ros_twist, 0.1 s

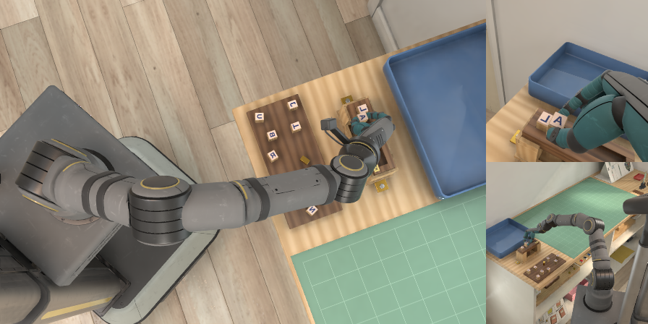R 514 -332 123, 24 45 -86, 87 -48 -1, 7, tips 13 24 104, 14 50 105, 5 37 53. Base. Camera 162 -346 1319, 11 11 -99, 66 -75 -1

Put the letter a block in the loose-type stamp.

twist: {linear: {x: 0.004, y: -0.004, z: -0.002}, angular: {x: 0.00, y: 0.00, z: 0.00}}
gripper: {position: 0.000}
thumb: {thumb_x: 0.000, thumb_y: 0.000, thumb_z: 0.000}
index: {index_x: 0.000, index_y: 0.000, index_z: 0.000}
middle: {middle_x: 0.000, middle_y: 0.000, middle_z: 0.000}
cmd_vel: {linear: {x: 0.000, y: 0.000}, angular: {z: 0.00}}
